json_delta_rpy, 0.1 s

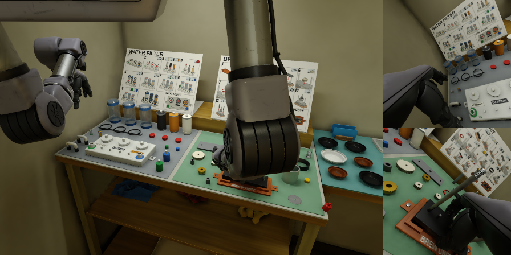R 245 -356 30, -2 -10 -99, 93 -37 2, 50, tips 15 14 124, 23 79 125, 5 79 125, -12 43 55, -28 40 51. L 436 224 236, 0 0 -100, -100 0 0, 96, tips 15 12 123, 26 -105 124, 5 -106 125, -16 -106 122, -40 -102 103. Base. Camera -420 -150 569, 88 -3 -47, -3 -100 1

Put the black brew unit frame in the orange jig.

{"right": {"position": {"x": 0.1, "y": -0.3, "z": -0.6}, "grip": 0.37}}
